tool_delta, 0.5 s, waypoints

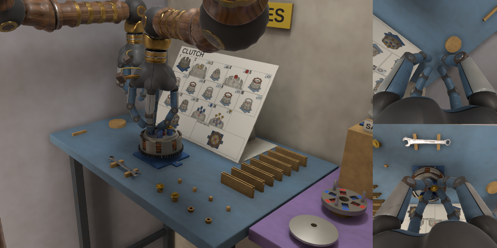R -95 383 980, -8 100 -2, 3 2 100, 23, tips 0 -21 179, 22 0 178, 0 21 178, -26 2 180. L -167 374 1233, 0 100 0, -79 0 -62, 26, tips 0 23 179, 23 0 179, 0 -23 179, -23 0 179. Base. Camera 1307, 0 36 93, 100 -1 0

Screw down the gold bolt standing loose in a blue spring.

R503500488498491500502t500499500i500500500m500501501r503498499 L500500500500500500501t500500500i500500500m500500500r500500500 B500500500
